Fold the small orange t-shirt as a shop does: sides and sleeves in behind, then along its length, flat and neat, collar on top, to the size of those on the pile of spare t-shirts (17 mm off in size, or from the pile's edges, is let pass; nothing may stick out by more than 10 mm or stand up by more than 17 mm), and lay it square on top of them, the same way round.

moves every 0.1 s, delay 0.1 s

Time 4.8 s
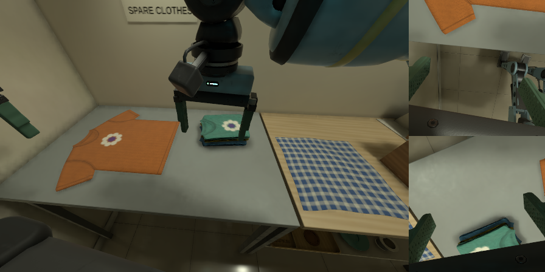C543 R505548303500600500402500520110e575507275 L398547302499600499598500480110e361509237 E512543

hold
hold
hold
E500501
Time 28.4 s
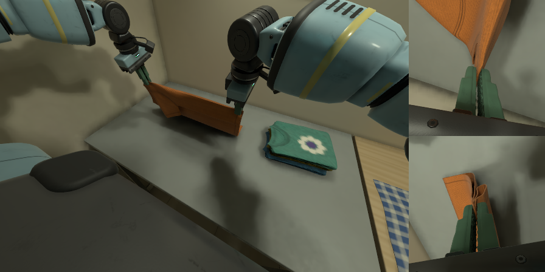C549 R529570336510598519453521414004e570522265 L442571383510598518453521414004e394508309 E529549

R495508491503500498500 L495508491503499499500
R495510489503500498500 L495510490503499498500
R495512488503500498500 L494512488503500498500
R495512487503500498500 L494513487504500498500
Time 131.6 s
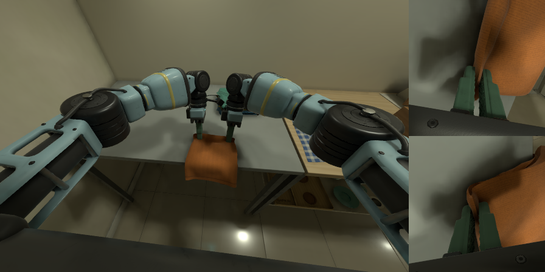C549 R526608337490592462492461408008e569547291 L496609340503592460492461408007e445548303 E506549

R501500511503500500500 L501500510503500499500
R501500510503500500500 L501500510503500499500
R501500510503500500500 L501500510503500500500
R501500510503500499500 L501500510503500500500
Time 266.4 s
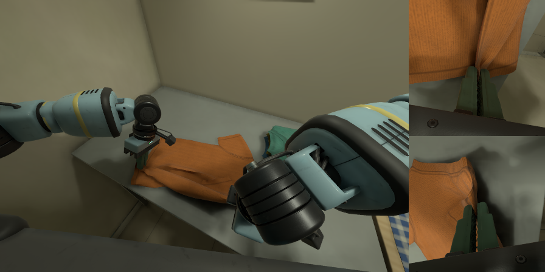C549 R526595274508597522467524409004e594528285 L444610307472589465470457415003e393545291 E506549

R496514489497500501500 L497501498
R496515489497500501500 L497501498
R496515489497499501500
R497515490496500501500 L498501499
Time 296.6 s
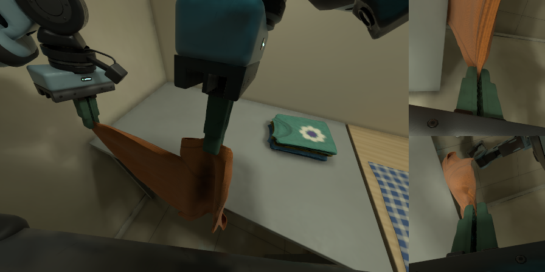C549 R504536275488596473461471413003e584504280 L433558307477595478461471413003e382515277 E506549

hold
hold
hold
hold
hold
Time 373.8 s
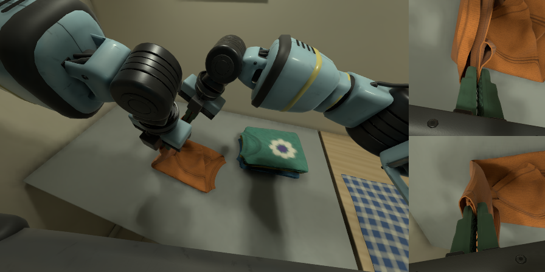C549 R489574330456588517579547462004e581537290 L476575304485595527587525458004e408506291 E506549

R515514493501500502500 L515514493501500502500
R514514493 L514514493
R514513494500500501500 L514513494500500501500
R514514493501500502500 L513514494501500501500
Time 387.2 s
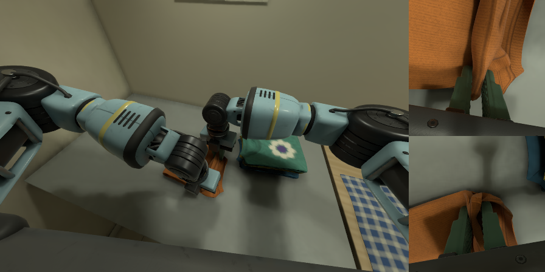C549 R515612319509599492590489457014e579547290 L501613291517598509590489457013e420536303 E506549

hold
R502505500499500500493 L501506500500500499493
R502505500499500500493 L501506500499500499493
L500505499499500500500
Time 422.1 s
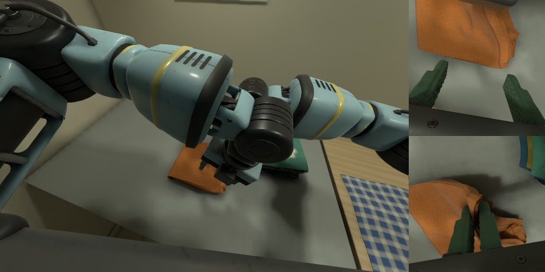C549 R516596317480598505588520458008e598545284 L508587290475596515586529459070e449516299 E506549

hold
R501502500500499499500 L502501501499499500500
R501504501500497499500 L504502501499497500497
R502506502500496500500 L506503502498495499500
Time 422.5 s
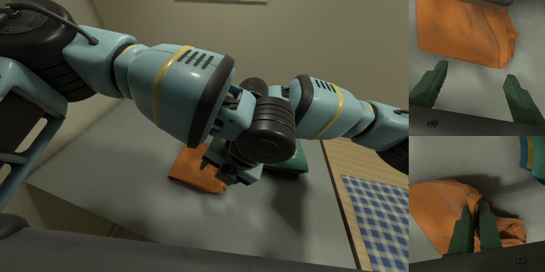C549 R516596317480598505589520459008e598545284 L508587290475596515587529459070e450516299 E506549

R503507502500495500500 L508504503498494498500
R504508502500495500500 L508505503498494498500
R504509501500496500500e503501498 L506506502498496498500
R504509501 L504507501498498497500
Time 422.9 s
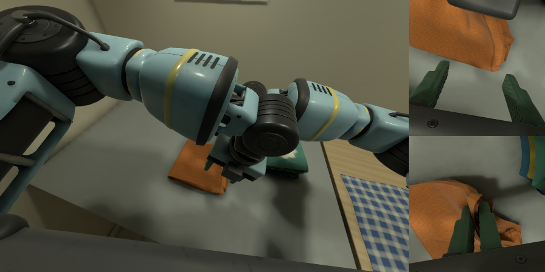C549 R518599318480598503592520465008e598547284 L511589291475596510590527466067e451518300 E506549

R503509501500499500500 L502507500499499497500
R504510500 L500507500499500497500
R504509500 L501507500499500497497
R504509500 L501508500499500497500
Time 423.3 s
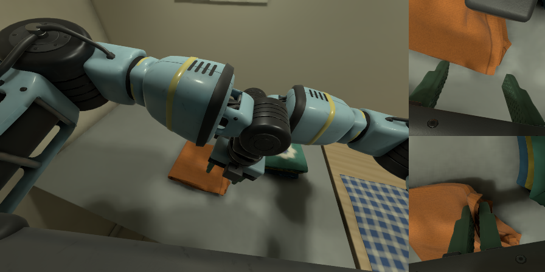C549 R519604318480598502592519467008e599549283 L513592291479597508592523467067e450521301 E506549

R503509500 L500508500499500497500
R503509500 L500508500499500497500
R503509500 L500509500499500497500
R503509500 L500509500499500497500
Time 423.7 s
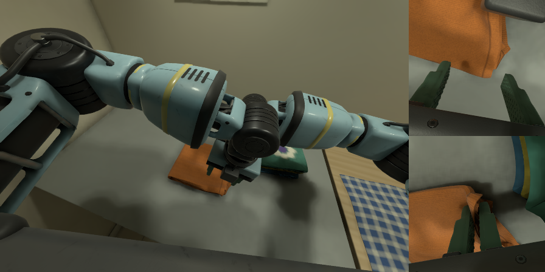C549 R521608318480598503592520467008e600551282 L513595291484599506593517467064e448524302 E506549

R502509500 L500508500499500497500
R501508500 L500507500499500498500
R500506500 L500505500499500498500
hold
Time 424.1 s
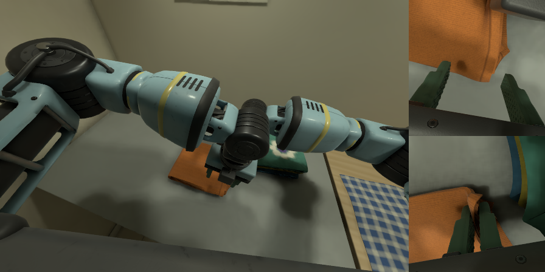C549 R522612318480598503592520467008e601553282 L513599291488599504593513467064e446527303 E506549

hold
hold
L499503501500500499494
R501502500500500500500 L498505501499500499486e496500501
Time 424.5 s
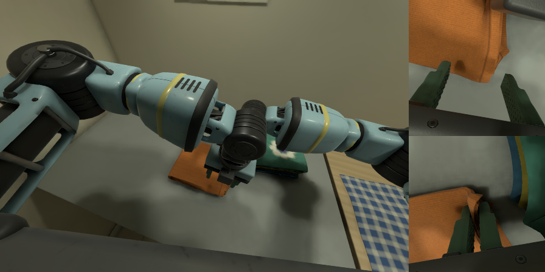C549 R522612319480598503592520467008e601553282 L513600291489599504594512467064e445527303 E506549

L496508501499500498500
L496510501499500498496
L497512501499500498500
L498512501499500498500
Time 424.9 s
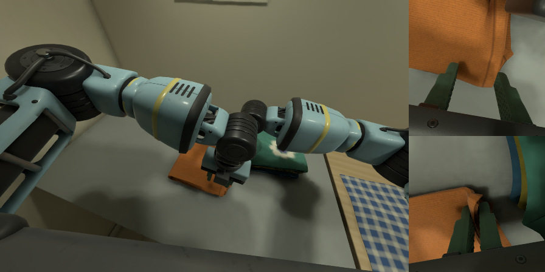C549 R522612319480598503592520467008e601553282 L511603292492600502594509467046e443528303 E506549

L499511501500500498500
L499511501
L500512500
L500512500
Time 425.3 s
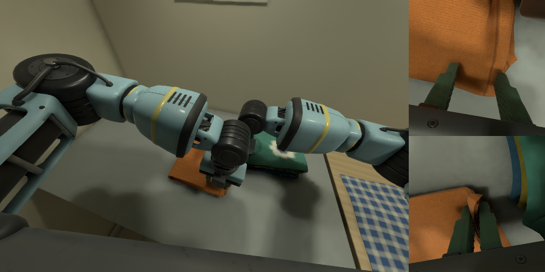C549 R522612319480598503592520467008e601553282 L511609292494600502594506466046e441532304 E506549

L500512501
L500511500
L500509500
L500507501
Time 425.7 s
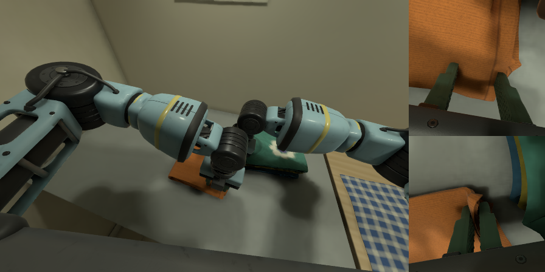C549 R522612319480598503592520467008e601553282 L511613292494600502594506466046e442535304 E506549

L500506500
R500502500 L500506500499500500500
hold
hold
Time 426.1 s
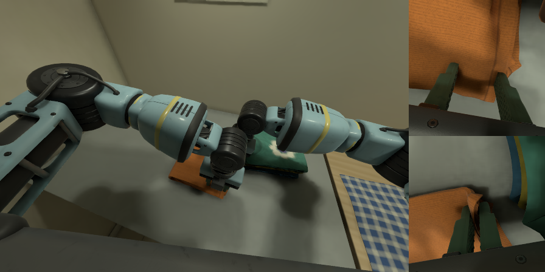C549 R522612319480598503592520467008e601553282 L511614292495600502594506466046e442536304 E506549

L499505501500500501496
L498505501501500501490
L497506501501500501495
L496505501500500502497
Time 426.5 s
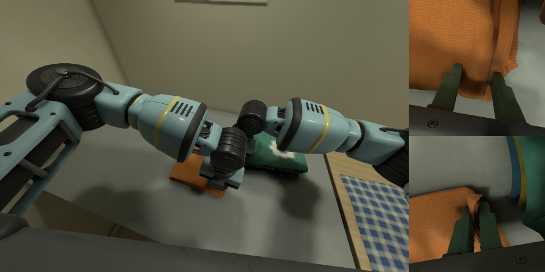C549 R522612319480598503592520467009e601553282 L511614292495600502594506467036e441536304 E506549

L496505501500500502500
L496506501500500502495
L496505502
L495505502501500502495
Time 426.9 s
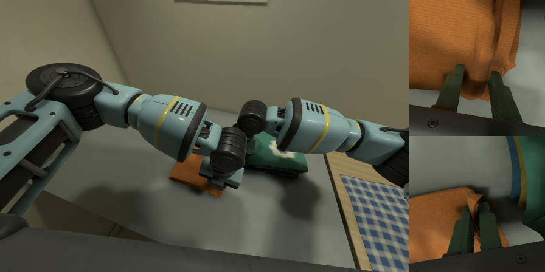C549 R522612319480598503592520467008e601553282 L510614292493600502594507466031e441536304 E506549

L495506502501500502500
L496505501500500502496
L496505501500500503500
L496505501501500503495e503498500
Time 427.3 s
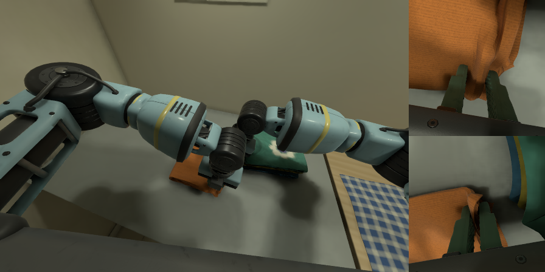C549 R522612319480598503592520467008e601553282 L509613293492600503594508466024e441535304 E506549

L496505501501500503500e503498500
L496505501501500503496e502499500
L495505502500500503500e502501500
L495506502500500503495e503501500
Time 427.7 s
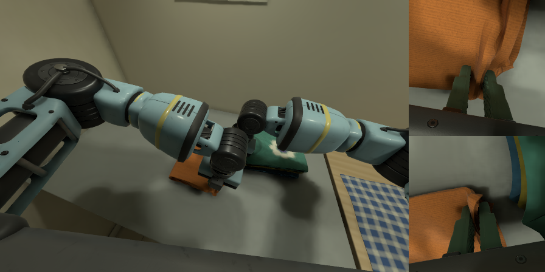C549 R522612318480598503592520467008e601553282 L508613293489599504593511466017e442534304 E506549

Re499498501 L496505501501500503500
L496505501501500503495
L496506501501500503500
L497506501500500503497
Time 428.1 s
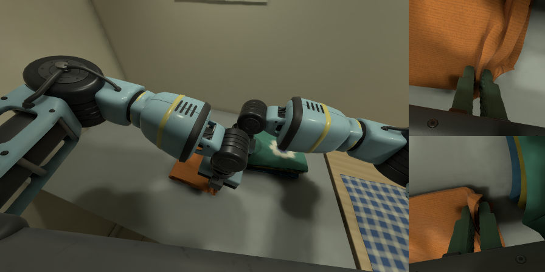C549 R522612318480598503592520467008e601552282 L508613293487599505593514466009e443533304 E506549

L497506501
hold
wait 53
R499499500 L497503500
R499496501499500499500 L497500500
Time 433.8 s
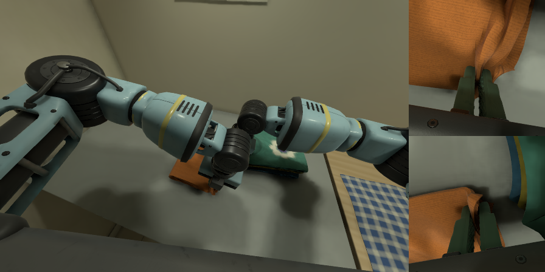C549 R522612318480598503592520467008e601552282 L508613293485599505593516466007e444533304 E506549

R498492501499500498500 L498497501
R497488501500500498500 L499493500
R497487501500500498500 L500490500
R497487501499500498500 L500489500
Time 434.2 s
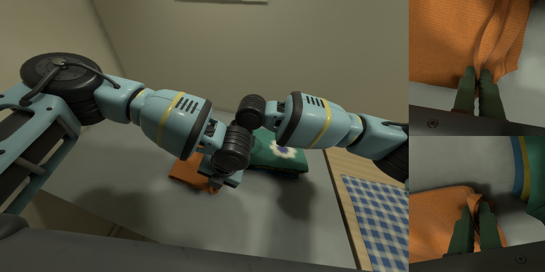C549 R521607318482598502593518467008e600550283 L507611293485599505593516466007e444532303 E506549

R497488501 L500489500
R497488501500500499500 L500490500
R497488501500500499500 L499490500
R497487501499500499500 L499490500500500499500
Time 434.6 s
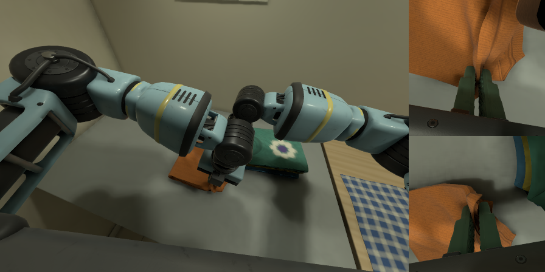C549 R520603319484599502593516466008e598547284 L507607293485599505593516466007e443529303 E506549

R497488501499500499500 L499491500
R496488502 L500491500499500499500
R497491501 L500493500499500499500
R498493501 L499495500
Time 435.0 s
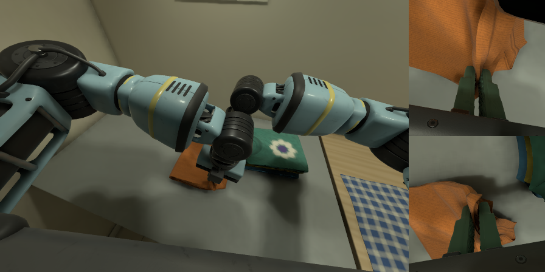C549 R518597320485599501593514466008e595545285 L507602293486599505593515466007e441527303 E506549

hold
L500499500
hold
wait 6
R500501500500499499500 L500501501500499500500
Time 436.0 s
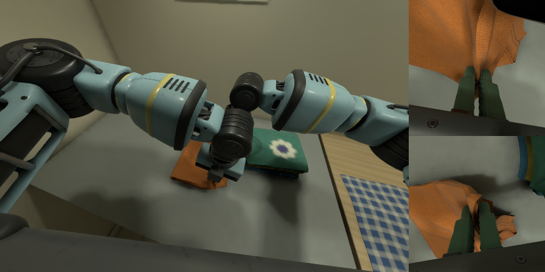C549 R518596320485599501593514466008e595544285 L507601293486599504593514466007e441527303 E506549

R501502501500498500500 L501502501
R501504502500498500500 L501504502500498500500
R501505503500497500500 L501505502500497500500
R501507503500497501500 L501505503500497500500
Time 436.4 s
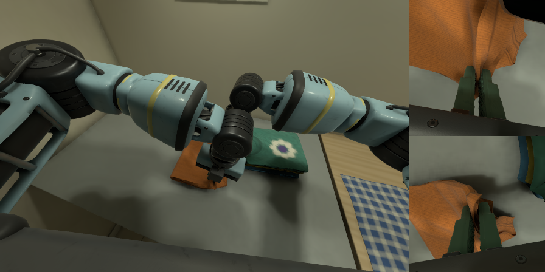C549 R518597320485599500594514468008e595544285 L507602294486599504594514468007e441527303 E506549

R501508503500497501500e501503499 L501506503501497501500
R501509503501497501500e502500499 L502507502501497501500
R501509503e502502499 L502507502500498501500
R502509502500499501500 L501507502500499501500
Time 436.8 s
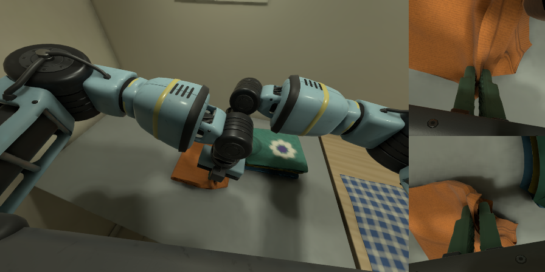C549 R518600322484599500595516473008e595545285 L507605295485599504595515473007e442529303 E506549

R502508502 L500506502
R503509501 L500507501
R503509500501500501500 L500507501500500501500
R503509500 L500507501
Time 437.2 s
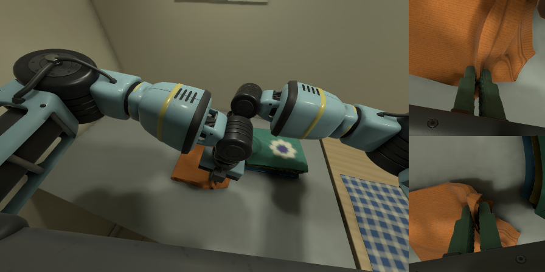C549 R519604322483599500595516473008e596548285 L508608296484599504595516474007e443531303 E506549

R503509499 L500506501
R503510499500500501500 L499506501501500501500
R503511499 L499506501
R503511500500500502500 L499506500500500502500
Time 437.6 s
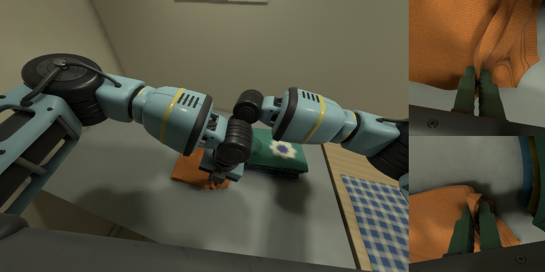C549 R520607322482598501595518474008e598550284 L508610296483599504595517474007e444532303 E506549

R502509500 L499505500500500501508
R501506500 L501502499500500499500e500499500
R500504499 L504500499499500498528e499498500
L506498499499500497500e499499500
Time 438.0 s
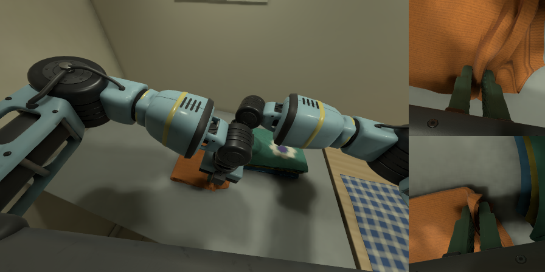C549 R522611322480598501594520474008e599553283 L507612296482598505595518474015e445533303 E506549

R501502500 L507496498499500496520e498498500
L507494498499500496500e497497500
R500502500500500500500 L506492498499500496512e497498500
L505492499499500497500
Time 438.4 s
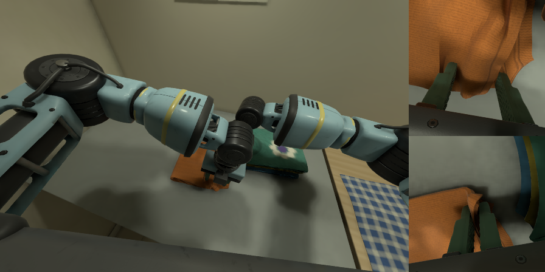C549 R522612322480598501594520474008e599553283 L510611295487599504595514473049e445532303 E506549

L503492499499500498507
L503493500499500498500
L502494500
L501495500500500499500
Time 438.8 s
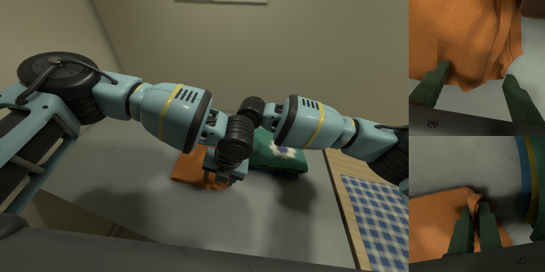C549 R522612322479598501594520474008e599553283 L512607295491600502596509473067e443531303 E506549

L500497500
L500499500
L500499500500500500503
hold
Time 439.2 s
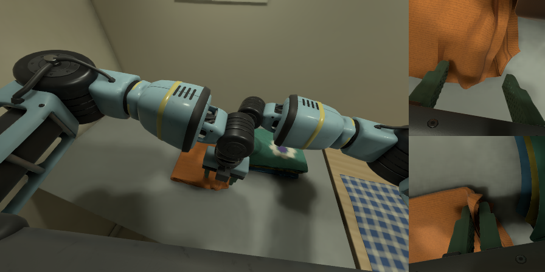C549 R522612322479598501594520474008e599553283 L512606295492600502596508473067e443531303 E506549

hold
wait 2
L500501501500499502500
L500501501501497504500
L500500501501496506500
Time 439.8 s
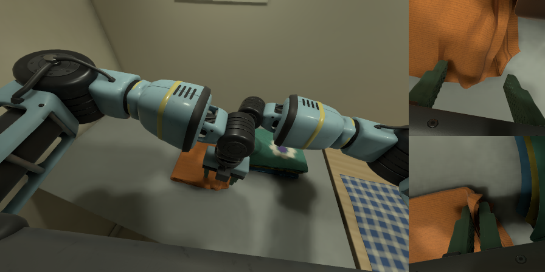C549 R522612322479598501594520474008e599553283 L512606295491600502596509474070e443530303 E506549

L499500501502496508500
L499501501502495510500
L499501501502495510500
L499501501502495509500
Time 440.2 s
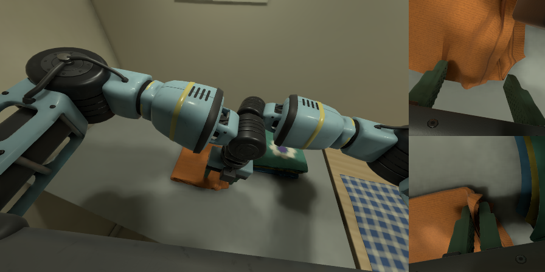C549 R522612322479598501594520474008e599553283 L512606295479598504596521480070e450530302 E506549

L499501501502496508500
L500501501501496506500
L500502500501497505500
L499503500501498504500
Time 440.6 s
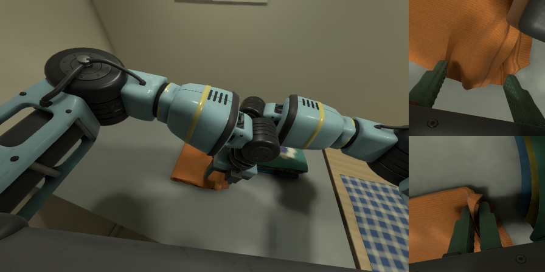C549 R522612322479598501594520474008e599553283 L512606296468595504594532487070e457530301 E506549

L500504500500498504500
L500505500
L500507500500499502500
L500507500
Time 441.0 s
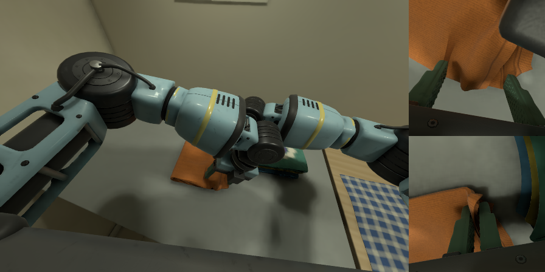C549 R522612322479598501594520474008e599553283 L511608296462593503592538490070e460531301 E506549

L500506500
L500505500
L500504500500501500500
L501503498500505500500
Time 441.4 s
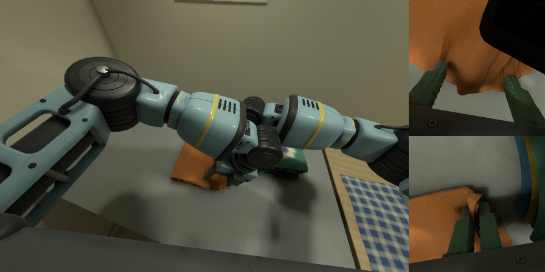C549 R522612322479598501594520474008e599553283 L511610296461592503592539491070e461533300 E506549

L501502495500509500500e505495498
L501502495500509500500e505495498
L501502496500508500500e504500499
L501502496500507501500
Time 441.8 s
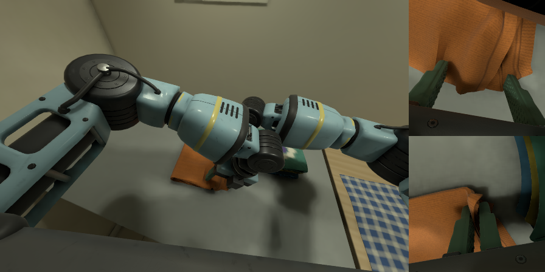C549 R522612322479598501594520474008e599553283 L512611294462592508591539482070e462531300 E506549

L501502497500505501500
hold
hold
hold
